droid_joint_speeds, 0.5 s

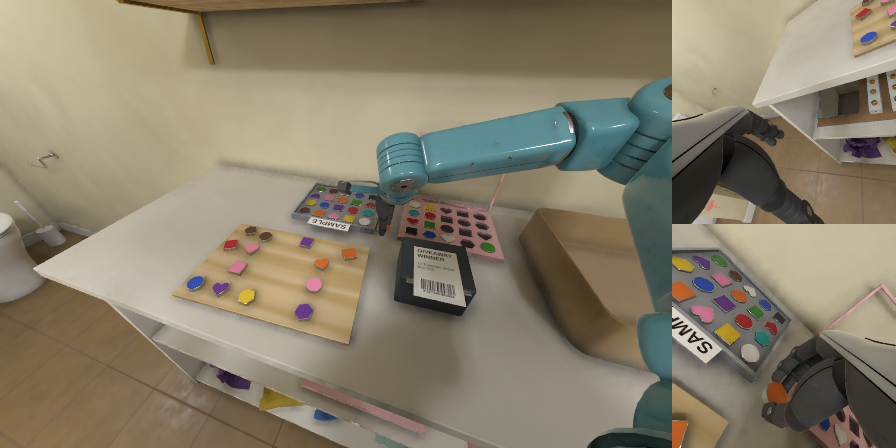R joints 139 53 -123 119 67 -85 107, 550 -307 52, 1 -1 -100, 75 -67 1, 26, tips 15 25 124, 24 65 125, 6 67 126. L joints 54 112 -31 141 82 -54 48, 418 363 84, 0 0 -100, -100 0 0, 96, tips 15 12 123, 21 -106 124, 4 -106 125. Torso joints 156. Base. Head -24 38. Camera 217 -35 379, 72 -32 -62, -41 -91 0

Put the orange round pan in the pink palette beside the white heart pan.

[0.09, 0.68, -0.04, -0.05, -0.22, 0.10, -0.65, 0.89, 0.000, 0.000, 0.000, 0.000, 0.000, 0.000, 0.000, 0.000, 0.000, 0.00, 0.00, 0.00, 0.00, 0.00, 0.00, 0.00, 0.00, 0.000, 0.000, 0.000, 0.000, 0.000, 0.000, 0.000, 0.000, 0.000, 0.000, 0.000, 0.000, 0.000, 0.00, 0.00]
